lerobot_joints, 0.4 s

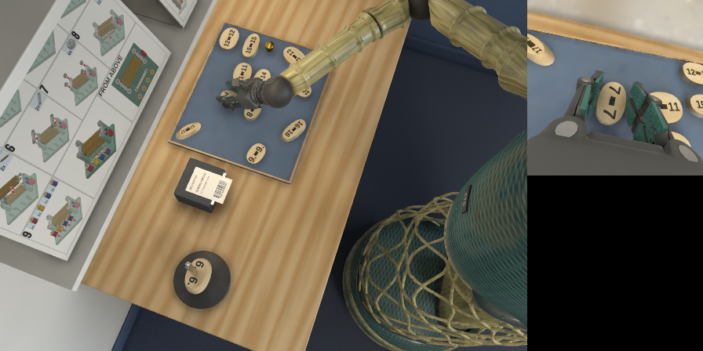R joints 53 47 105 102 18 67 77, 849 -255 38, 70 -14 -70, -20 -98 0, 47. Torso joints 713. Base. Camera 527 401 1369, 10 -31 -95, -95 -30 0
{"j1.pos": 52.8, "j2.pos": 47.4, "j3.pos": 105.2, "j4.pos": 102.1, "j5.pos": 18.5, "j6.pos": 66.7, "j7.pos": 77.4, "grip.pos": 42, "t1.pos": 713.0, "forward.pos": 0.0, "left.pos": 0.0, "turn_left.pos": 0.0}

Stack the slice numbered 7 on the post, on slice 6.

{"j1.pos": 54.7, "j2.pos": 48.3, "j3.pos": 106.5, "j4.pos": 105.4, "j5.pos": 21.6, "j6.pos": 68.1, "j7.pos": 73.9, "grip.pos": 35, "t1.pos": 713.6, "forward.pos": 0.3, "left.pos": 0.0, "turn_left.pos": 0.0}
